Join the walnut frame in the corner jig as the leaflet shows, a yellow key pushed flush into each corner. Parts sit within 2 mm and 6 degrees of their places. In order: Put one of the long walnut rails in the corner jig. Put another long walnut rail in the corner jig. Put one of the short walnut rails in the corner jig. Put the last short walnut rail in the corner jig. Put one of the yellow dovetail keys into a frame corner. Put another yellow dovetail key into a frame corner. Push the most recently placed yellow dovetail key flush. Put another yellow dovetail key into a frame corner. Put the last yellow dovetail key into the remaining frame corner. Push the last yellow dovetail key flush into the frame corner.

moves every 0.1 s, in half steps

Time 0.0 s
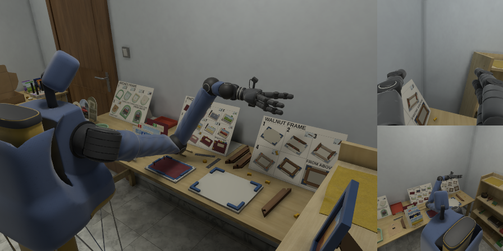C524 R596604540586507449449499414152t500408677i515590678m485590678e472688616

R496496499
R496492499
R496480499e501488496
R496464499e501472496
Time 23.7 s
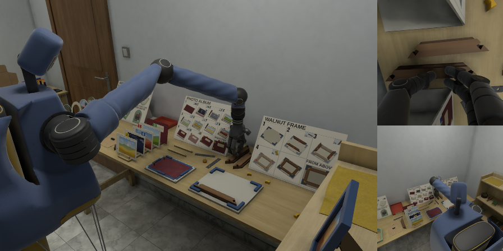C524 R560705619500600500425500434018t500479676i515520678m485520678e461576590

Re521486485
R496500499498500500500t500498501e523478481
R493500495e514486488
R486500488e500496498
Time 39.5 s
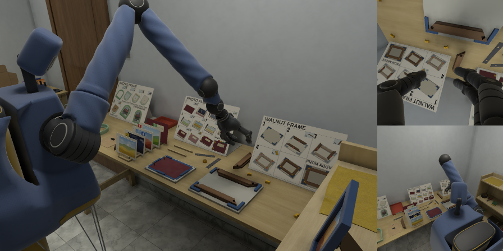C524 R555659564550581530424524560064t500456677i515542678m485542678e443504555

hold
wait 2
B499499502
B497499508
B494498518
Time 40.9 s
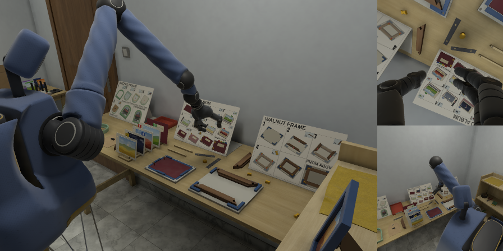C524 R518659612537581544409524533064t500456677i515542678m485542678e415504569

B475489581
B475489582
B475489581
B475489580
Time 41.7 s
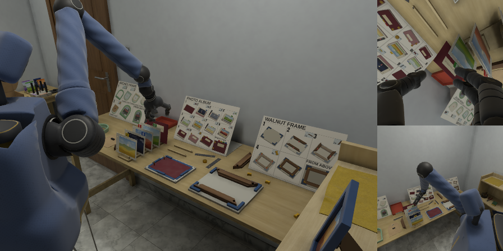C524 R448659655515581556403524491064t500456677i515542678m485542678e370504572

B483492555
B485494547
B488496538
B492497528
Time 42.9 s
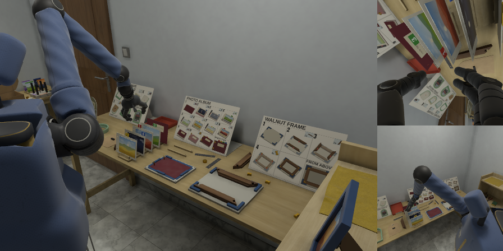C524 R410659664503582557406523473064t500456677i515542678m485542678e353504567

R472496512485524518500e487514508
R463498518480534525500e486516510
R454500523476542526500e489520517
R452502525471544528500e492524523
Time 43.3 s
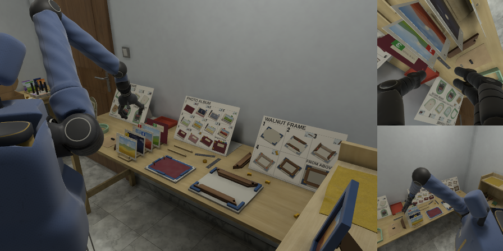C524 R403660668501589545400504495064t500456677i515542678m485542678e350506568

R449504526472546526500e497530530
R449508526472548524500e500536536
R447514528471548520500e503542545
R443522529471548518500e506552552
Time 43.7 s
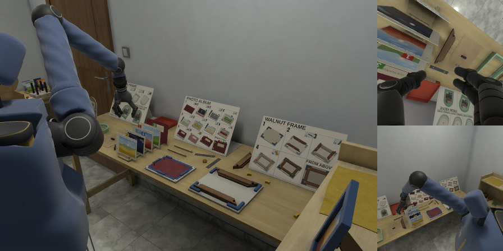C524 R392662674498597525405490531064t500456677i515542678m485542678e348513574

R436538534471548516500e504568561
R431556538474546512500e505582570
R442582531480534509500e501590571
R458600520489520506500e498592564
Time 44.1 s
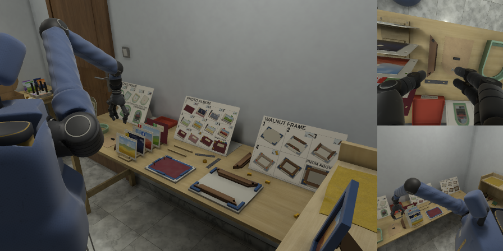C524 R379675681495600507421492561064t500456677i515542678m485542678e347528586

R479602505495508503500e498582552
R493590493e498568538
R502570486e498552528
R505554483
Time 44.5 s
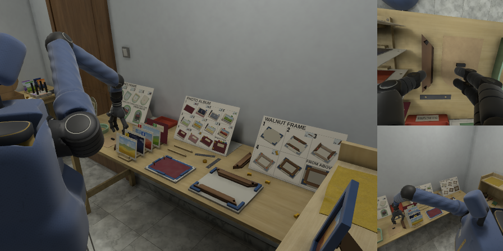C524 R377695681494600504424492564064t500456677i515542678m485542678e345542593

R504534485
R502520488
R501508492
hold
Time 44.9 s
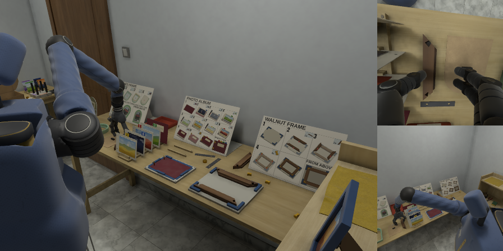C524 R378701679493600505424492564064t500456677i515542678m485542678e345545595

hold
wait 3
R494496499
hold
hold
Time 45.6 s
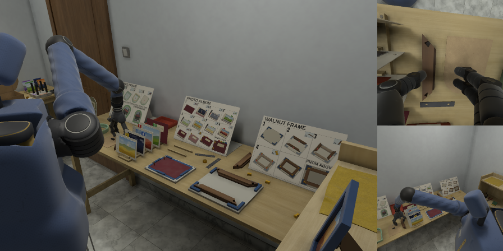C524 R377701679494600505424492564064t500456677i515542678m485542678e344545595

hold
R506502491
R513508484500502502500
R513516482
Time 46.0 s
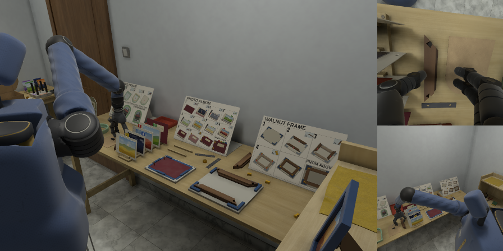C524 R378702678493600505424492564064t500456677i515542678m485542678e345545595

R511520483
R506522489
R501520492
R497516495
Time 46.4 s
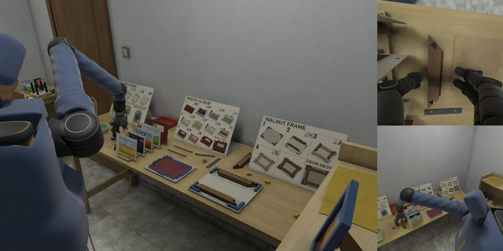C524 R380707675493600505424491565064t500456677i515542678m485542678e345548597

R497510495
hold
hold
hold
R498498498t500504500i500497500m500497500
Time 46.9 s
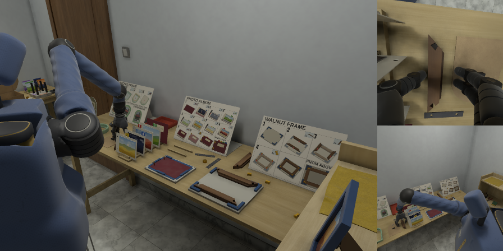C524 R380709675493600505424491565063t500456677i515542678m485542678e345549597

Rt500503500i500496500
Rt500511500i500488500m500489500
Rt500512500i500488500m500488500
Rt500512500i500487500m500488500
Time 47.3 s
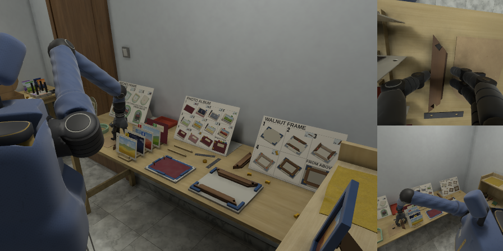C524 R380709675493600505424491565041t500468677i515531678m485532678e345549597

Rt500512500i500488500m500488500
Rt500505499i500496499m500497500
Rt500513495i500490496m500490497
Rt500521491i500483493m500485494
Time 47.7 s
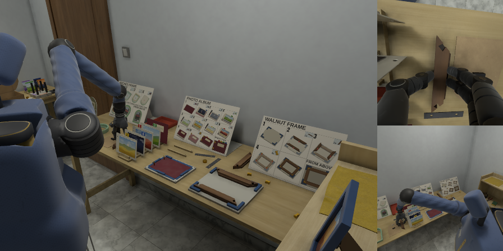C524 R380709675493600505424491565025t500476675i515524677m485524677e345549597

Rt500524490i500480493m500482494
hold
Ri500480493
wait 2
R500486500
R499472504
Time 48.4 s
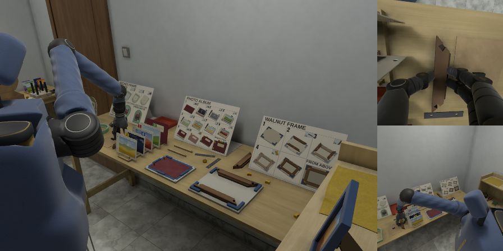C524 R380708675493600505424491565024t500477675i515524677m485523677e345548597

R496448510
R494428513
R494406515
R496394512
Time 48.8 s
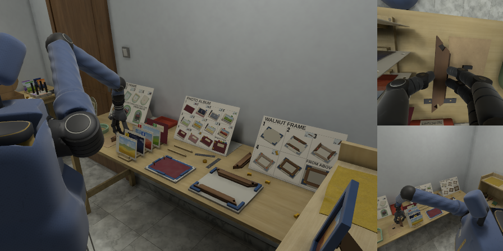C524 R379697678493600505424491565024t500477675i515524677m485523677e346540593

R503380507
R512374498502500500500
R531380481504500501500
R550394463506500501500
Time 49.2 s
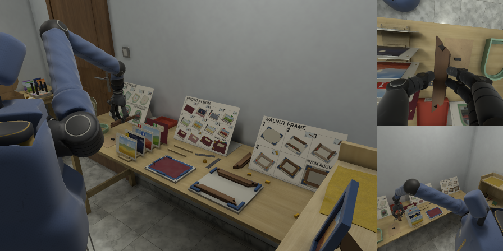C524 R381672679493600506424490565024t500477675i515524677m485523677e347525584

R573414449508500499500
R589436439511500498500
R598456433515500496500
R600466429517500497500m500482493
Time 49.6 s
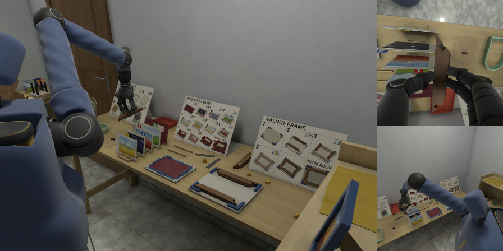C524 R401655666493599516424485563024t500477675i515524677m485523677e348514574

R603476425517500493500e515472480
R603484427518502491500
R605492426520502487500
R603496427523502483500
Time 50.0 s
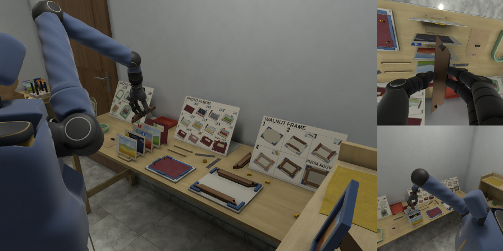C524 R424652651499595530423480561024t500477675i515524677m485523677e351508570

R603500427526504480500
R603502427528504476500e513504510
R603506425526504476500e527504519
R603506425520504479500e546506528
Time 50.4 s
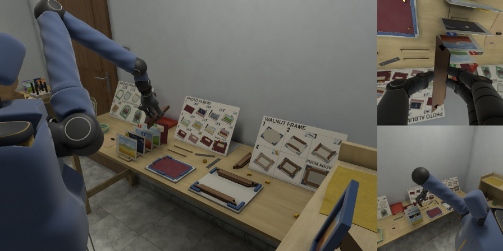C524 R443653638511588546422479559024t500477675i515524677m485523677e354507571

R603506425513504482500e564504532
R601508425506504485500e578500531
R597512424498504488500e582502529
R596516420492504487500e580508529
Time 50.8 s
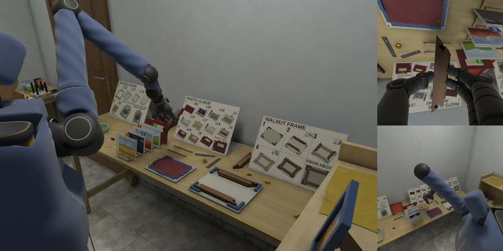C524 R469655621523582552421485559024t500477675i515524677m485523677e371506576

R592520418490504486500
R588524417490506488500
R585528414490506488500e578524535
R583532412487504490500e586524532
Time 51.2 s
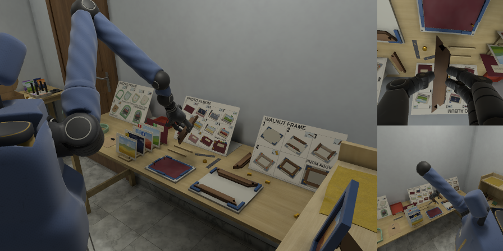C524 R486660606531583546422494562024t500477675i515524677m485523677e388508581

R583532410489504492500e597524526
R583532410489504494500e609522517
R581530410488502500500
R579528409487502506500
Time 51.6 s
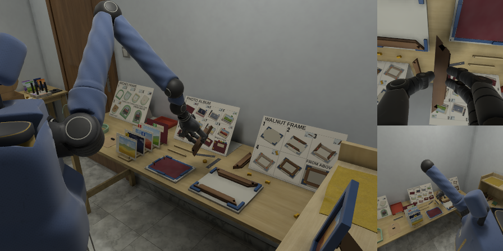C524 R507669584535586537423503564024t500477675i515524677m485523677e412511583

R578530405484502514500
R574532403479500519500e628522484
R574532403476500523500e622528483
R572532404474500526500e616538486
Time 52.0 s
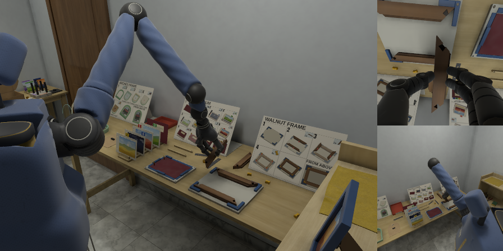C524 R523677564523594524423502563024t500477675i515524677m485523677e439514579

R570534404474500526500
R572538404477500527500
R572542406482500523500
R571544408485498520500
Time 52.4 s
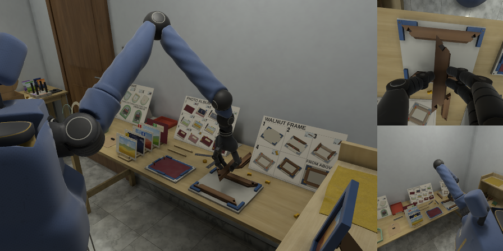C524 R537685546505599510422498563024t500477675i515524677m485523677e464524575

R564544415490500515500
R554542426494500513500
R544534438496500510500
R536526455499500506500
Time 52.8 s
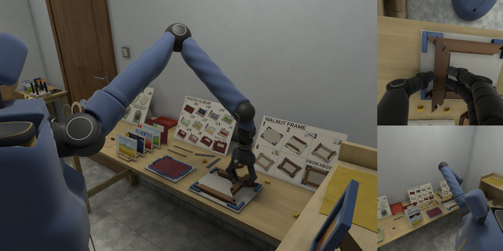C524 R550695528493600503422493563024t500477675i515524677m485523677e484536568

R523518469500500502500e547526471
R514510478500500502500
R506502489
hold
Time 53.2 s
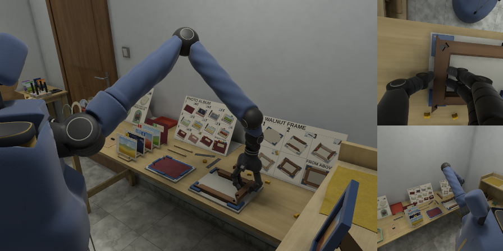C524 R555699522490599503423490563024t500477675i515524677m485523677e491539564

hold
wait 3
R500498498
hold
hold
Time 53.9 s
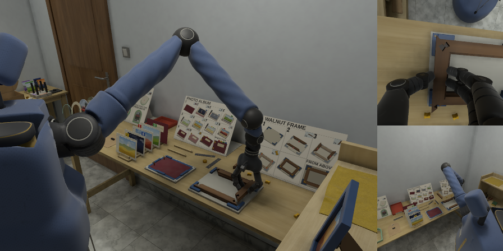C524 R555699523490599503423491563024t500477675i515524677m485523677e491539564

Rt500522492m500481493
hold
hold
R498500500500498502500
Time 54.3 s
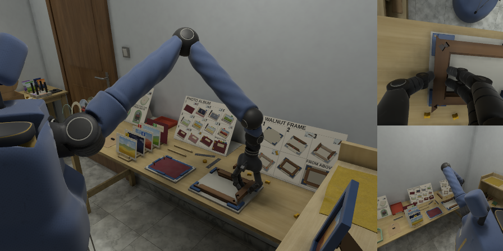C524 R555699523490599503423491563024t500476676i515523677m485523677e491539564

R496504501499498504500
R496506501499498504500
R498506502497498504500
R498508502498498502500
